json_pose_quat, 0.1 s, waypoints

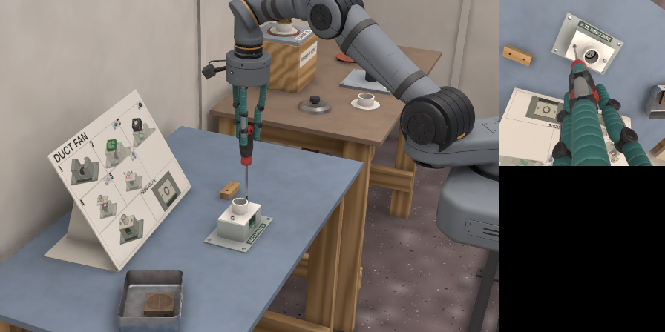R 641 -78 1062, 1 0 -100, -94 35 -1, 31. Base. Camera 2 1384 1792, 35 -82 -45, -91 -40 2
{"arm": {"position": [0.641, -0.078, 1.062], "rotation": [0.002, -0.570, 0.822, -0.003], "gripper": 0.031}, "base": [0.000, 0.000, 0.000]}

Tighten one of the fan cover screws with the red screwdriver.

{"arm": {"position": [0.638, -0.078, 1.062], "rotation": [0.000, -0.824, 0.567, -0.002], "gripper": 0.000}, "base": [0.000, 0.001, 0.000]}
